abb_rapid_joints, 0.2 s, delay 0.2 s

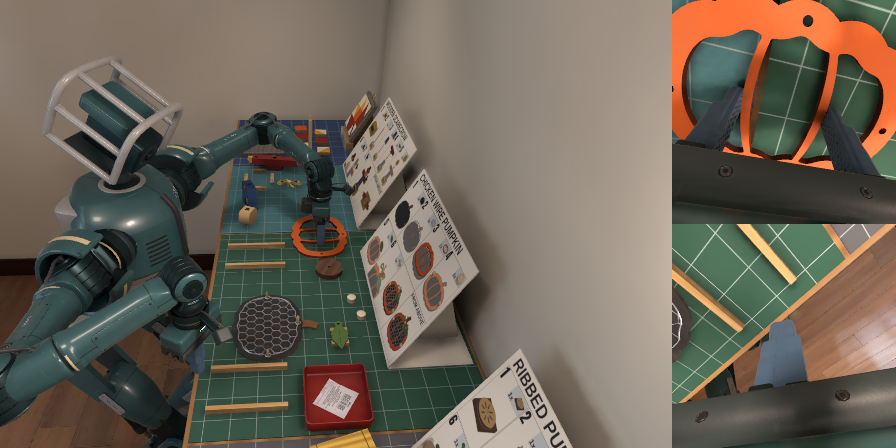R joints 122 76 -98 124 -71 105 -117, 332 -319 108, 0 -1 -100, -23 -97 1, 0. L joints 109 62 -107 109 -82 87 -117, 429 296 14, 1 0 -100, 29 -96 0, 71. Torso joints 254. Base. Camera 683 -907 863, -14 82 -55, 98 19 4
T_ROB_R: MoveAbsJ [122.1,76.0,-98.4,123.7,-70.8,104.9,-117.4], vmax, fine, tool0;
T_ROB_R: g_MoveTo 0.0;
T_ROB_L: MoveAbsJ [108.8,62.5,-106.6,109.4,-82.3,87.3,-117.4], vmax, fine, tool0;
T_ROB_L: g_MoveTo 71.4;
Set_torso [254.1];
Set_base [0.0,0.0,0.0];

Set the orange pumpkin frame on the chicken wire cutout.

T_ROB_R: MoveAbsJ [122.1,76.1,-98.4,123.7,-70.8,104.9,-117.4], vmax, fine, tool0;
T_ROB_R: g_MoveTo 0.4;
T_ROB_L: MoveAbsJ [109.8,62.4,-105.8,109.2,-81.3,88.7,-117.5], vmax, fine, tool0;
T_ROB_L: g_MoveTo 60.9;
